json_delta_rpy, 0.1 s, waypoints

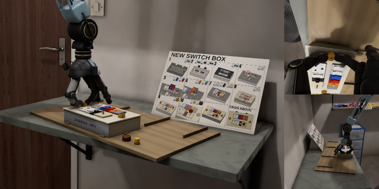R 637 -193 69, 3 -1 -100, 99 -12 3, 16, tips 0 -22 157, 30 108 170, 0 18 160, -30 108 170. Camera -355 -970 374, 86 46 -20, 48 -88 4

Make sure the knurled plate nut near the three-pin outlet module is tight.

{"arm": {"position": {"x": -1.1, "y": -0.2, "z": 0.9}, "rotation": {"roll": 0.1, "pitch": 0.1, "yaw": -5.3}, "grip": 0.02, "thumb": {"thumb_x": 0.0, "thumb_y": 13.0, "thumb_z": -6.9}, "index": {"index_x": 0.0, "index_y": -10.0, "index_z": 5.4}, "middle": {"middle_x": 0.0, "middle_y": -22.8, "middle_z": -13.3}, "ring": {"ring_x": 0.0, "ring_y": -5.2, "ring_z": 3.0}}}
